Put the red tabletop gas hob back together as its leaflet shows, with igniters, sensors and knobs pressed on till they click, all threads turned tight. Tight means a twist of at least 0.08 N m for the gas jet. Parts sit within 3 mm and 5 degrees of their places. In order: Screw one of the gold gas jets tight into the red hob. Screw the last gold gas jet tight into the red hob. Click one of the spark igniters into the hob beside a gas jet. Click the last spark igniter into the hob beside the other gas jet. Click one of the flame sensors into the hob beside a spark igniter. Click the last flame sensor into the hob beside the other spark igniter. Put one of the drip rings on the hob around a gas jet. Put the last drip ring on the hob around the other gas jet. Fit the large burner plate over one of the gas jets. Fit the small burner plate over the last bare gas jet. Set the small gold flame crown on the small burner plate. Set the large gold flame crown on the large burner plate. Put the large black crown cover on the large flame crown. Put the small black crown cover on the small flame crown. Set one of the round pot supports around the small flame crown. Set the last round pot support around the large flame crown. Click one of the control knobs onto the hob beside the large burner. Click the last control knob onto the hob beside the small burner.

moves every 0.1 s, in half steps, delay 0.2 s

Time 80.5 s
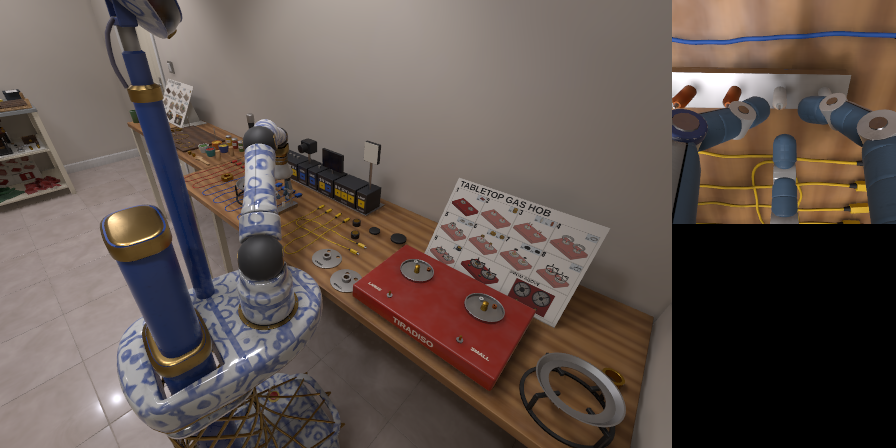C533 R447664550500600500596500528024t500480647i517510646m483511646e448578472

R500530500
R500522500
R500516500
R500510500
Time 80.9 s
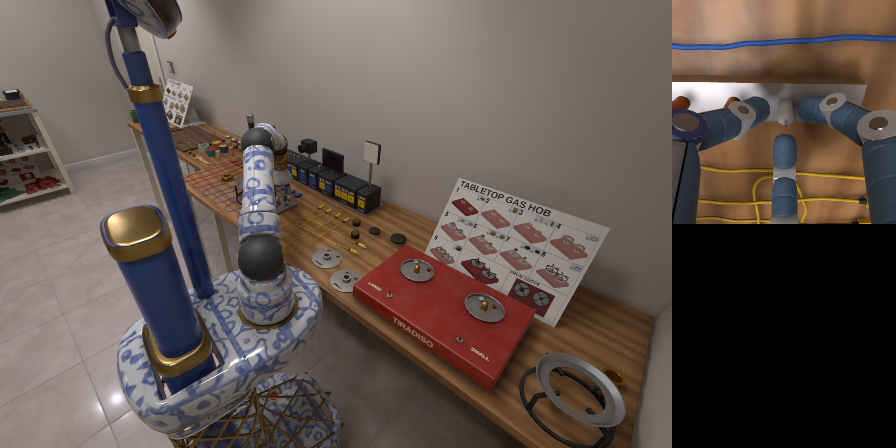C533 R446671549500600500596500528024t500480647i517510646m483511646e447580473

hold
hold
hold
Rt500505500i496498500m503497500
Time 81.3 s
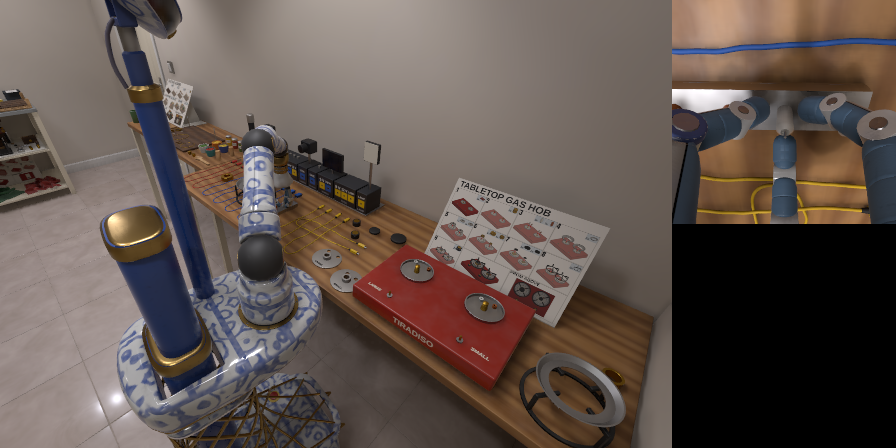C533 R446673549500600500596500528024t500480647i517510646m483511646e447581473

hold
Rt500505500i496498500m504497500
Rt500505500i496498500m504498500
Rt500505500i496498500m504498500
Rt500505500i496498500m504498500
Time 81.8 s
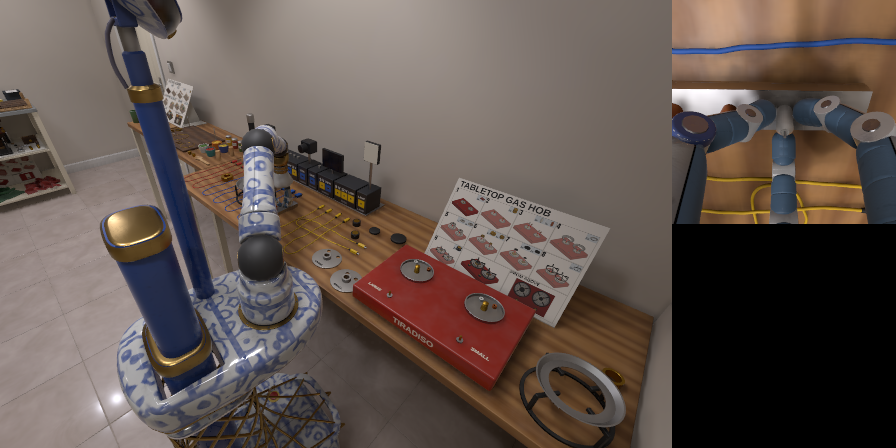C533 R446673549500600500596500528016t500485647i514508646m486508646e447581473

Rt500503500i498499500m504498500
Rt500501499m501500499
Rt500506497i492495496m507496496
Rt500510494i487492492m512493492
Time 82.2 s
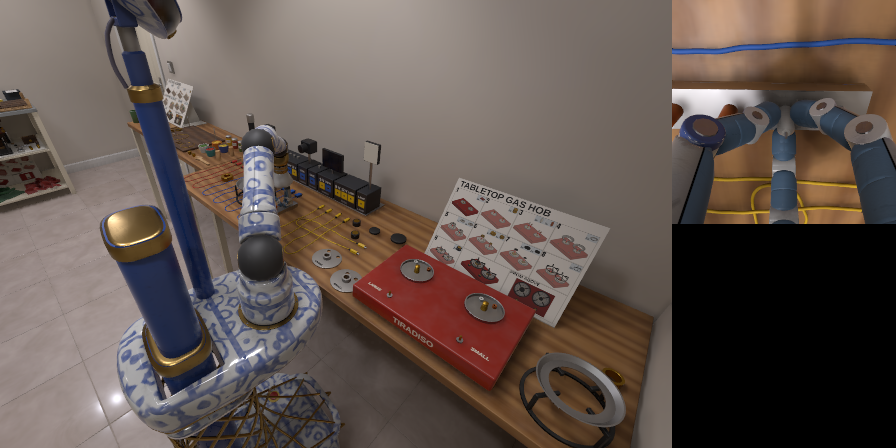C533 R446673549500600500596500528009t500489647i512507647m489506647e447581473

Rt500510495m511493493
Rm510494494
hold
hold
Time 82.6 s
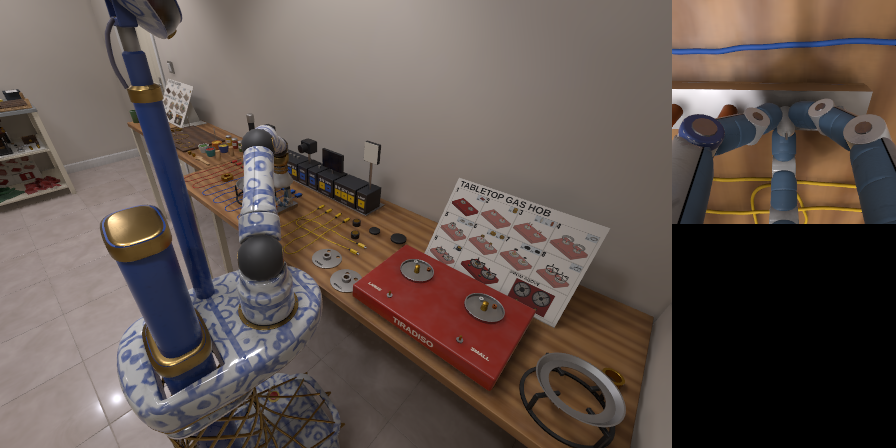C533 R446673549500600500596500528007t500490646i511506646m490506646e447581473

R500480500i489493493
R502458498500498500500
R512438488500494500500
R529430474500486500500
R556436452500470498500
